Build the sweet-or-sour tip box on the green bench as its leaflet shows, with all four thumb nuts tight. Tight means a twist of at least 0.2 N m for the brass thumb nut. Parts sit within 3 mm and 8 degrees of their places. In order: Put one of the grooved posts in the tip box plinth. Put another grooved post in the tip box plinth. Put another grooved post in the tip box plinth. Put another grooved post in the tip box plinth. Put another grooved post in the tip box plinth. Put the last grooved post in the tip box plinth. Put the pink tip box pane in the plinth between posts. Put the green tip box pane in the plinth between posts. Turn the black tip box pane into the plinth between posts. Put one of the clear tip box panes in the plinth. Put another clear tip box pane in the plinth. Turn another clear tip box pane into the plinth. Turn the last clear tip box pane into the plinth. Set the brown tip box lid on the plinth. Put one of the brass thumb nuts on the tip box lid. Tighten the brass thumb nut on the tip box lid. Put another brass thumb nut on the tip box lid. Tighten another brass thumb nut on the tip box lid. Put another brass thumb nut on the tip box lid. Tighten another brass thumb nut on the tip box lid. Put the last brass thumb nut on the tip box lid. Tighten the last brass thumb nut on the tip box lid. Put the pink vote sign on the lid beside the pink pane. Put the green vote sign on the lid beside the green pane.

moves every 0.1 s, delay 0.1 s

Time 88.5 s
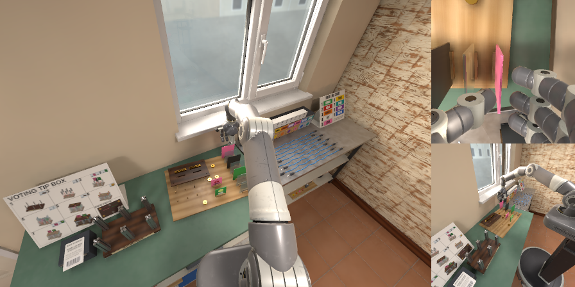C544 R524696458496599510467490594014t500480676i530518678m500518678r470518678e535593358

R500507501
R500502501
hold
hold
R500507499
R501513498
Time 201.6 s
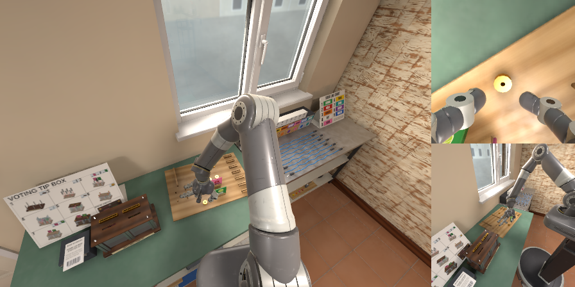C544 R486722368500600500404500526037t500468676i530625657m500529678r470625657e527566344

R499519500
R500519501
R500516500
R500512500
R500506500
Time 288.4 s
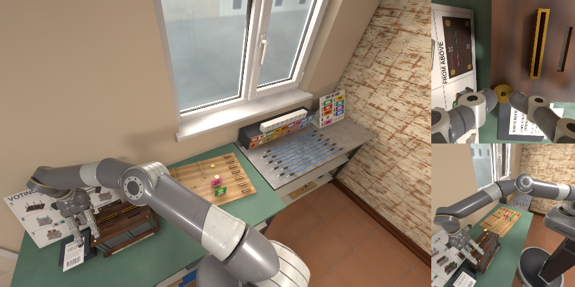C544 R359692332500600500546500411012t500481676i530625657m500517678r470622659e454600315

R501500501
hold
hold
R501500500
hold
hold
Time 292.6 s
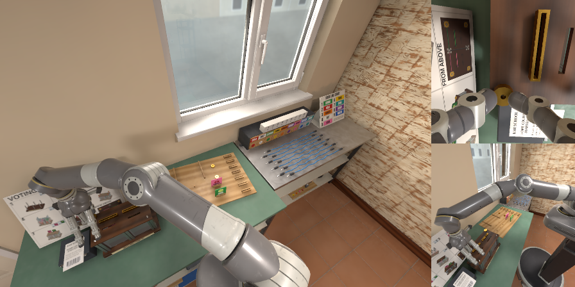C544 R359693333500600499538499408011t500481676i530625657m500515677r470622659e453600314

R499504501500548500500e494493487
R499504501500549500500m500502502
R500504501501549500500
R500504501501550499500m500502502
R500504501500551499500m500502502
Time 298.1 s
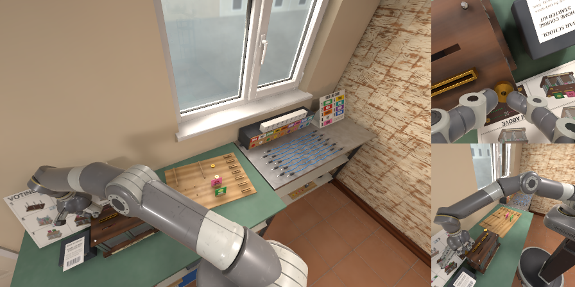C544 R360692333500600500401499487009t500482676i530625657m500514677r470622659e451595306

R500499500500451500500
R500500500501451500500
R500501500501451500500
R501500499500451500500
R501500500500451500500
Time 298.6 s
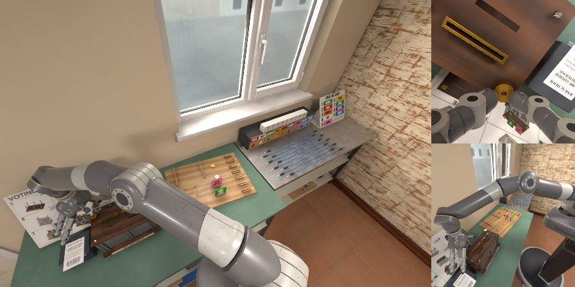C544 R359692333500600500454500411011t500482676i530625657m500516678r470622659e452596309

R500500501500452500500
R500500500500453500500e502505506
R500500499500453500500
R500502500500463500500
R500506500500482500500
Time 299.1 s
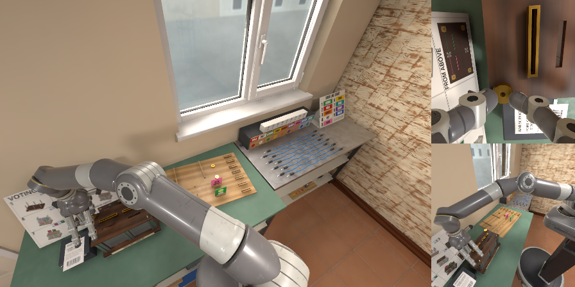C544 R360692333500600500545500411011t500482676i530625657m500516678r470622659e453597312

R500508500500505500500
R500504500500529500500
R500504500500544500500
R499504500500548500500
R499504500500549500500
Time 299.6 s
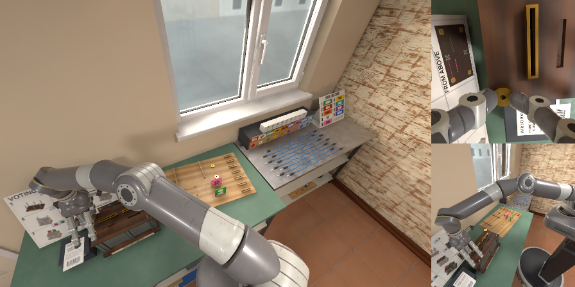C544 R360694333500600499516499401012t500481676i530625657m500517678r470622659e452598311

R499504501500549500500
R499503501500544500500
R501501501498527501500t500499501m500498500
R502499502497509502500
R501499502497502501500
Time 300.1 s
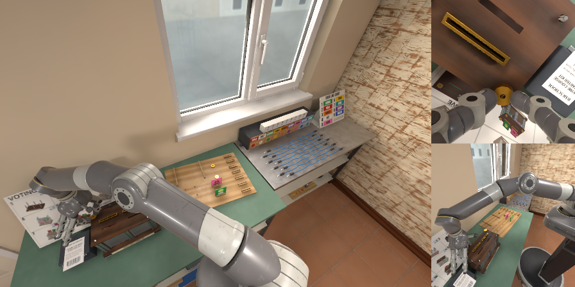C544 R359694333499600498449498414014t500481676i530625657m500518679r470622659e452596310

Rm500496499
R500501500500500500500t500501500
hold
Rm500493499r500503498
hold
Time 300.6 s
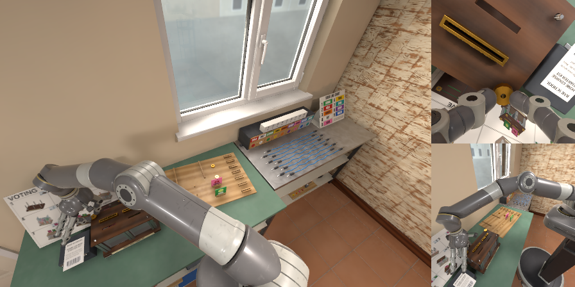C544 R360693333498600496448495414014t500481676i530625657m500517679r470622659e453596311

hold
Rm500493499
Rm500493499
Rm500493499
Rm500492499
Rt500502499m500496498
Rt500512496i500497503m500482492r500496503
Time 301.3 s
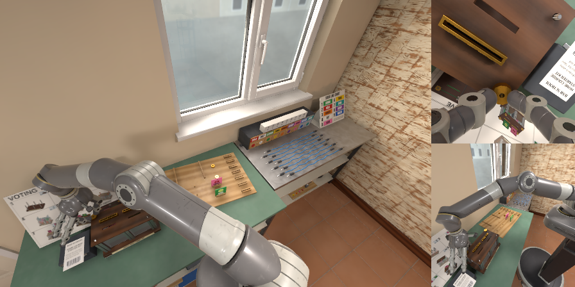C544 R359693332497600496448495414011t500481677i530625657m500515680r470625657e453596311

Rt500520492i500493506m500469484r500493506
R501503502500504500500t500524489i500493506m500462479r500492506
R502505502500516500500t500520490i500492506r500492506
R502507502500529499500i500492506r500492506
R502508502500534499500i500492506r500492505
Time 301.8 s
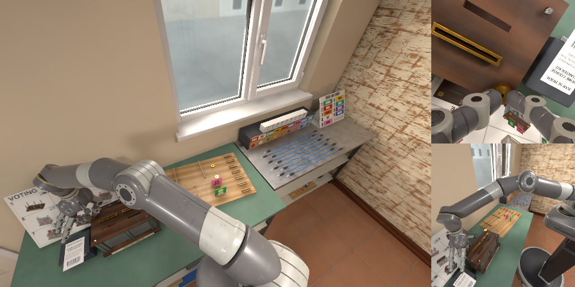C544 R359693332496600496435494424004t500486675i530616664m500513679r470615664e453595311

R502508502501534499500i500492505r500492505
R502508502500535499500i500492505r500492505
R502508502500535499500i500493504r500492505
R503508502500535499500i500492504r500492504
R503508501500531499500i500493504r500492504
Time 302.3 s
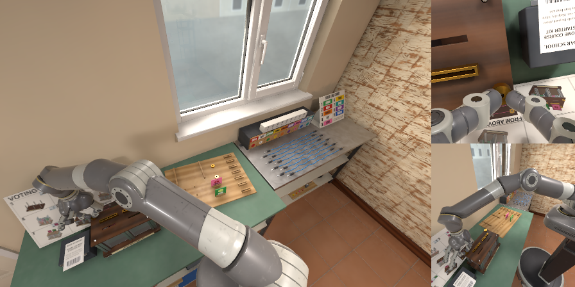C544 R359693332495600499402495479004t500486675i530605672m500513679r470603672e452592309

R503508501500519499500i500494503r500493504
Ri500495502r500495503
hold
Ri500497501
R503508502500505499500
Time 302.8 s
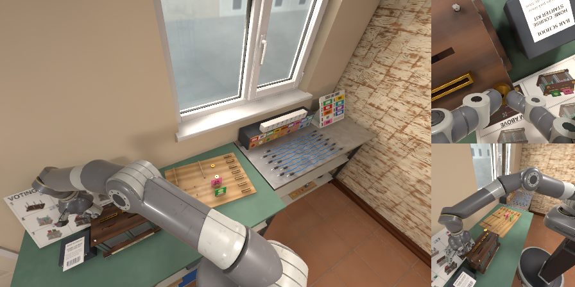C544 R359693332494600500400494501004t500486675i530596676m500513679r470595676e452591307

R503508501500517499500
R503508501500525498500
R503508501500518498500
R503508502
hold
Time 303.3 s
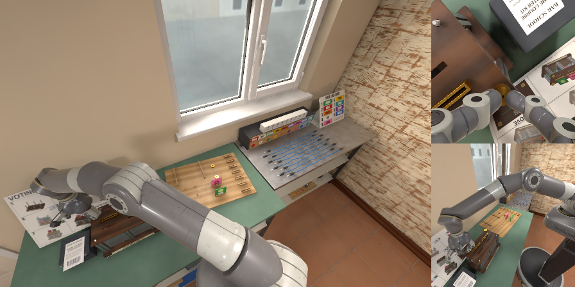C544 R359693332495600501403495525004t500486675i530595676m500513679r470595676e451591305

hold
R503508502499515499500
R503508502499526499500
R504508502500520499500
R504508503
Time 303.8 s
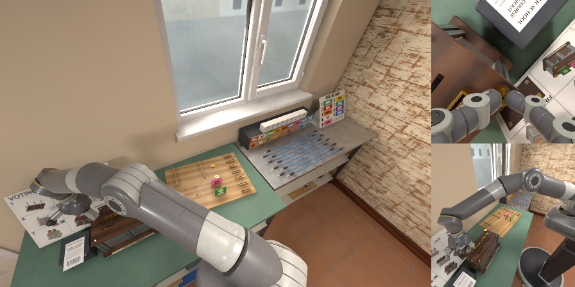C544 R359693332494600502412494547003t500486675i530595676m500513679r470595676e451590304

hold
hold
R505505503t500518491i500502499m500467481r500502499
R504502503500501498500t500508496i500514493m500482490r500514493
R504499504499501496500t500496500i500522487m500500498r500517491
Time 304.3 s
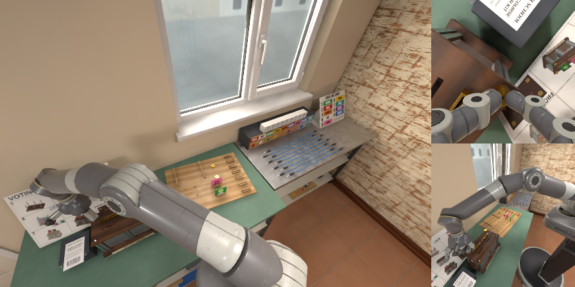C544 R359693332495600502412494548003t500486675i530596676m500513679r470596676e451590304

R504496503498502495500t500492501i500520488m500507499r500520487
Rt500490502i500516489m500507500r500515489
Rt500493501i500511491m500507500r500513490
R500500499500500499500t500497501m500503501r500509493
hold
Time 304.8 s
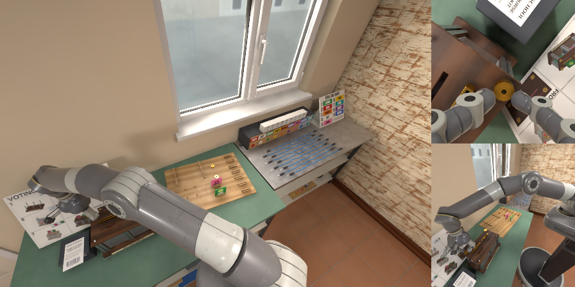C544 R360692333499600500413499549018t500478676i530622660m500520678r470622659e450593304

R500500501i500504496m500499500
hold
Rt500503500i500503497m500496500
Rt500504499i500502498m500494498r500499501
R500500500500496500500t500503500i500503497m500497500r500499500
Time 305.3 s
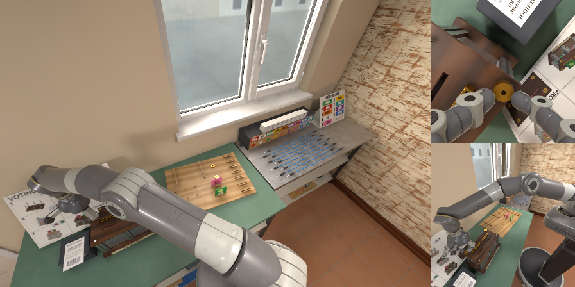C544 R360692333500600500413500549016t500479676i530621660m500519678r470625657e450594303

R501500500500479500500t500505499i500503497m500494498r500499501
R501500500500460500500t500501500i500504496m500501501r500501499
R500500500500452500500i500505496r500504496
R500500500500451500500r500503497
R500500500500451500500t500499500
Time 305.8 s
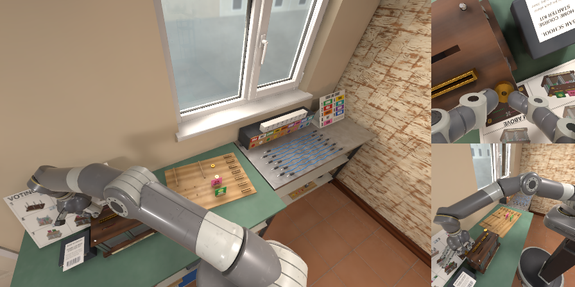C544 R360692333500600499402500480010t500482676i530623658m500516678r470623659e450595306

R500499500500451500500r500503497
R500500500500451501500
R500500500500454501500
R501500500501472500500
R501500500500491500500
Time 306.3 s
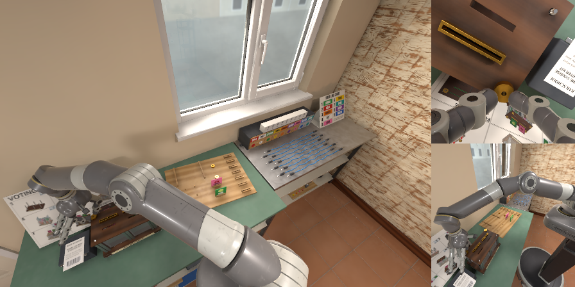C544 R359692333499600500446499416011t500482676i530625657m500516678r470622659e451595308

R500503500498499501500
R501505501496501502500
R501504501
hold
hold
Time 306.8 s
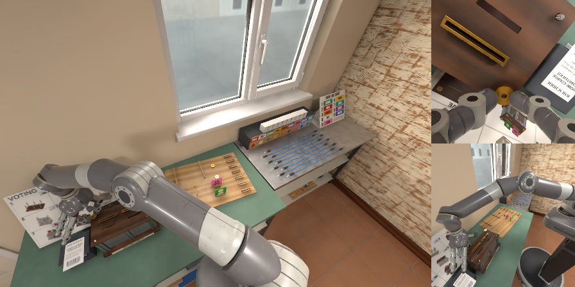C544 R360693333498600496448495415012t500482676i530625657m500517678r470622659e452596310

Rt500504500m500495500r500503498
hold
Rt500504500m500495500
Rt500505500m500494499
Rm500493499
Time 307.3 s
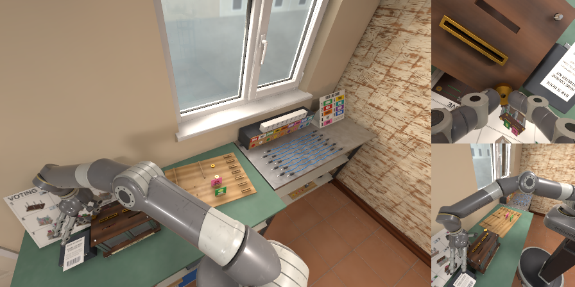C544 R359693333497600496448495415007t500485676i530625657m500515679r470624657e452596310

Rt500505500
Rt500505500m500498499
Rt500508496i500497502m500485493r500497503
Rt500515492i500494505m500472486r500493506
Rt500520488i500493506m500462478r500493506
R501504501500508500500i500492506r500492506e501501504
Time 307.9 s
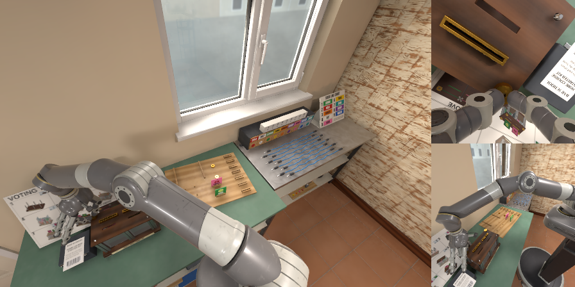C544 R359693333498600496448495415002t500489675i530620661m500515679r470619661e452596310

R501506501500522500500i500492506m500463479r500492506
R501508501500531500500i500492506r500492506
R501508501500534499500i500492505r500492505
R501508501500535499500i500492505r500492505
R501508501500536499500i500492505r500492505
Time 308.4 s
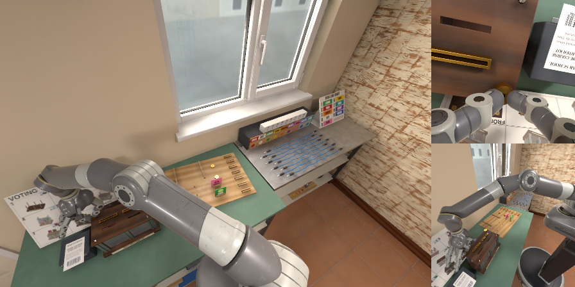C544 R359693333496600497415495447002t500489675i530609669m500515679r470609669e452594310

R501508500500536499500i500492505r500492505
R502508500500536499500i500492505r500492504
R501508501500528499500
R502508500500514499500
Ri500499500r500496501
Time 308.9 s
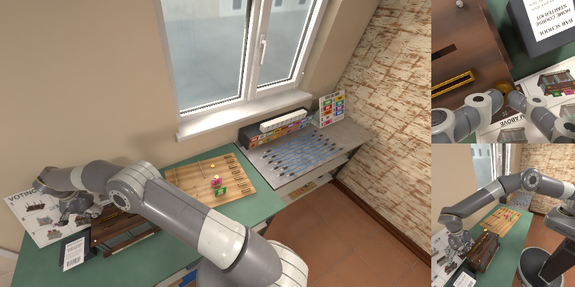C544 R359693333495600500400495500003t500488675i530599675m500514679r470598675e452592307

hold
hold
R501508499499515499500i500498501
R501508499499526499500
R502507499500519499500
hold
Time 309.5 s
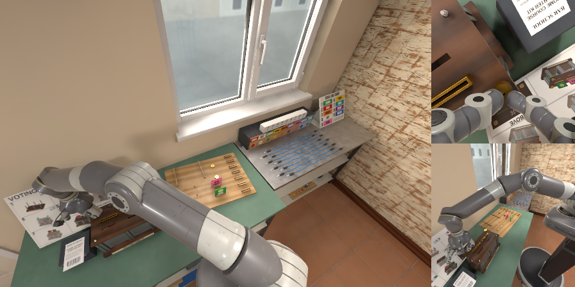C544 R359693333495600501403495523002t500488675i530596676m500514679r470594676e451591305

hold
hold
Rt500518491i500502499m500468482r500503499
Rt500503497i500513492m500486492r500512494
Rt500486500i500517490m500507498r500522488
Rt500482501i500522485m500515500r500521487
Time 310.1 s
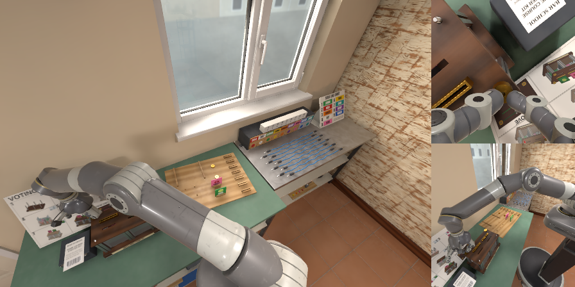C544 R359693333495600501403495525003t500488675i530599675m500514678r470598675e451591305

Rt500477502i500516489m500517501r500516489
Rt500478503i500512491r500512491
Rt500490501i500507494m500505500
Rt500495501
R501494498m500499500
